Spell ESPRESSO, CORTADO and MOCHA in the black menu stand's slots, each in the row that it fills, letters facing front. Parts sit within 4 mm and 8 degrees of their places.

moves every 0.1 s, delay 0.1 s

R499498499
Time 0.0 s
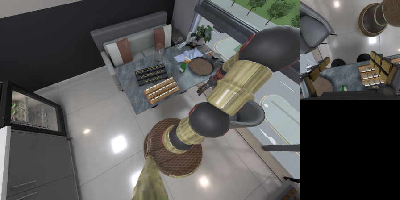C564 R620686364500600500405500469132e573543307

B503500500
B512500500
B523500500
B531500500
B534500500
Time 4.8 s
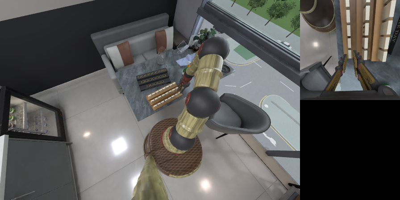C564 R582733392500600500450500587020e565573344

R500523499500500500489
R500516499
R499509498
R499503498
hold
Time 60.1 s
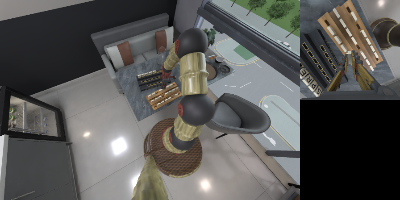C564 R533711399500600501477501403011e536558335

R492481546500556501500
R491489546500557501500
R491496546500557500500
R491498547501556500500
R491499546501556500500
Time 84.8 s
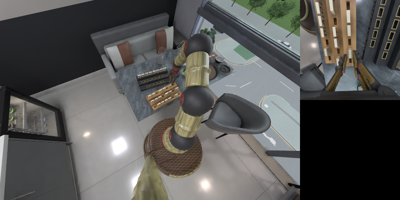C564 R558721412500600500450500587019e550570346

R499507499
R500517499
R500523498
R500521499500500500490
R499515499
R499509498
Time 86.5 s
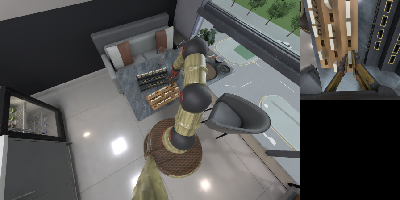C564 R557731412500600500450500587011e550577350

R489477501500486500500
R479478503500472500500
R465484506500458500500
R453491508499449500500
R446496510499444500500
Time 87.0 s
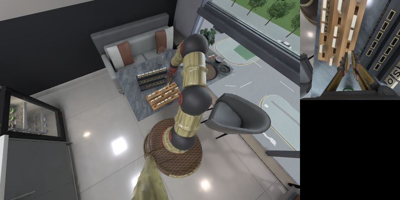C564 R547722414500600500417500555011e542572348

R444497511500443500500
R443498510500443501500
R444498509500443501500
R444498510500443501500
R444499510500443501500
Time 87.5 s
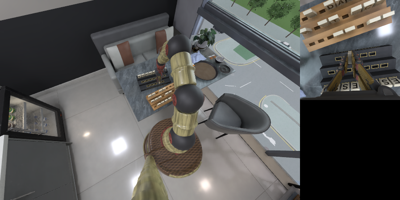C564 R518722419501600500409501458011e526575350

R444498511500443501500
R445499510500443501500
R446499510500443501500
R449499510500444501500
R460500507501452501500
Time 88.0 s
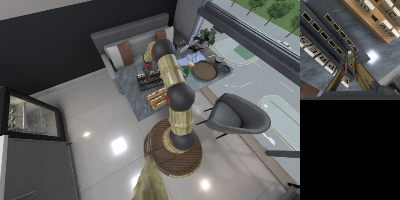C564 R490722425501600500488500401011e511582352

R472500505501463501500
R487501502500478501500
R496500501500491501500
hold
hold
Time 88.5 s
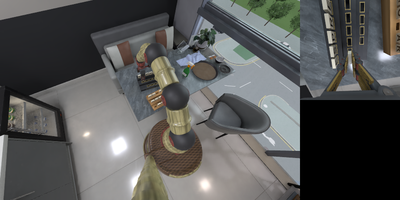C564 R479723427501600500534500406011e507585352

hold
hold
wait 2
R503499500
hold
hold
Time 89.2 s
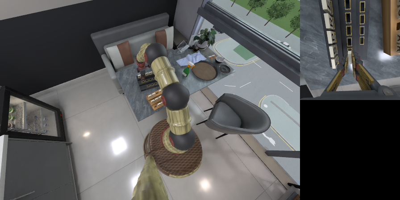C564 R480723427500600500533500406011e508585353

hold
R501503500
R501509500500499500500
R502512500
R501511500
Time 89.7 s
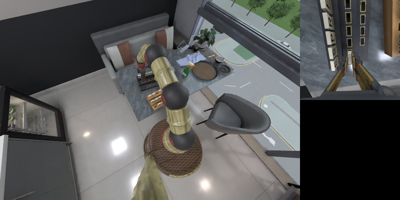C564 R480727427501600500534500406011e507587354

R501508500
R501508498
R501506499
R501505499
hold
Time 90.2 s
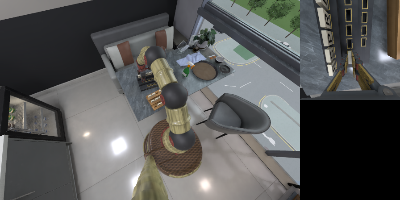C564 R480731427500600500534500406011e507590355

hold
R501499500500500500508
hold
hold
hold
hold
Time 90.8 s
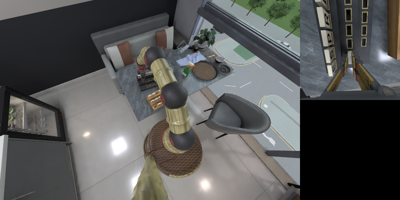C564 R480731428501600500534500406012e506591355

hold
hold
hold
hold
hold
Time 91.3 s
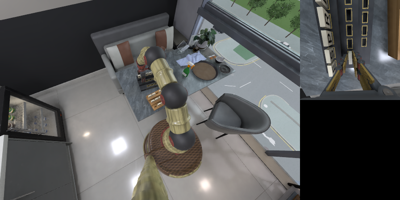C564 R480732428501600500534500406019e507591355

R501497499
R501494499
R501487499
R502481499
R504477497
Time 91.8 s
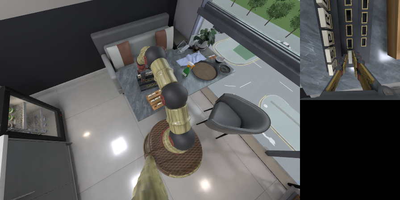C564 R480729427501600500534500406019e507588354

R507479492
R515484482500499500500
R525491471500498500500
R534496461500497500500
R538497457500496500500
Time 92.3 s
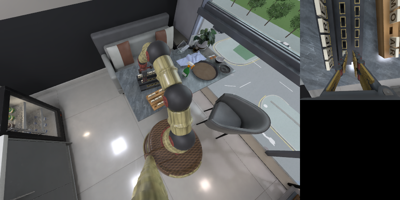C564 R487721419500600501536501407019e513576347

R540498454499496500500
R539498454499496500500
R539499454499497500500
R539499454499497500500
R539500454499497499500
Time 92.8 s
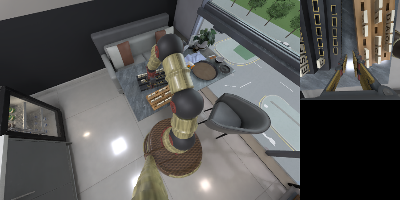C564 R507722396500600501542501409019e523564338

R539502454499496499500
R539506454499496500500
R539509455499497500500
R535512459500497499500
R529512466500497499500
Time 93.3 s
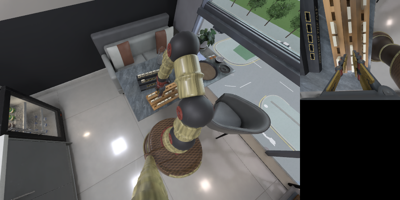C564 R526725373500600500547501412019e533560332

R519511476
R511508487
R504505495
Re500503511
hold
